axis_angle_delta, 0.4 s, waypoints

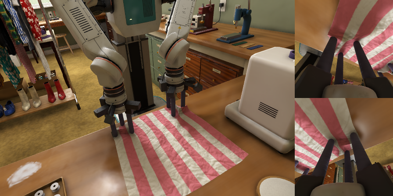R 665 -359 773, 0 0 -100, 26 -97 0, 51. L 666 -137 773, 0 0 -100, 72 -70 0, 51. Camera 1149 -458 1202, -78 33 -54, 45 89 -10

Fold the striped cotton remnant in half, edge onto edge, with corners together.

right position: -0.1 0.8 -0.4; rotation: 0.92 0.37 0.11 0.1; gripper: 3.3
left position: 0.0 -1.0 -0.4; rotation: -0.94 -0.33 -0.10 0.5; gripper: 3.2
